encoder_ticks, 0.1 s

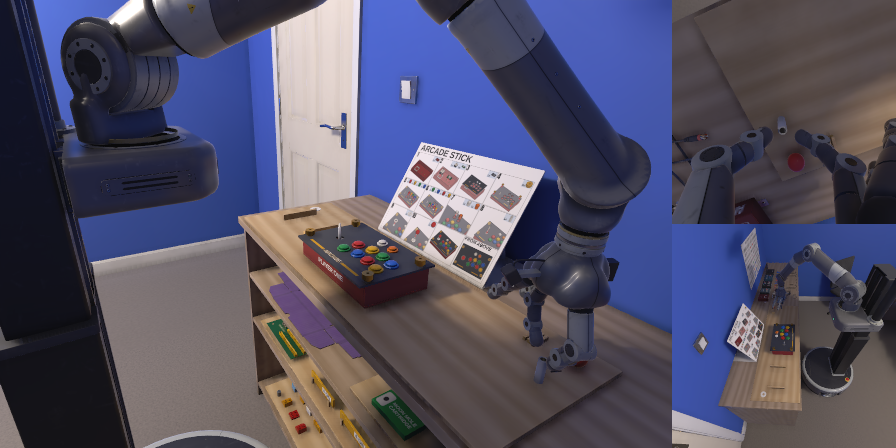R joints 46 62 4 76 -13 50 -120, 544 -429 78, 3 7 -100, 45 89 7, 28, tips 0 -27 176, 30 125 157, 0 25 178, -30 124 157. Torso joints 870. Base. Camera -5 -688 477, 49 79 -36, 85 -53 1
2570,2759,2098,2910,1897,2621,677,28,0,-27,176,30,125,157,0,25,178,-30,124,157,870,0,0,2048

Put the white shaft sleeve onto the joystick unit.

2571,2777,2098,2902,1899,2608,681,27,0,-25,176,30,125,157,0,23,178,-30,124,157,871,0,0,2048
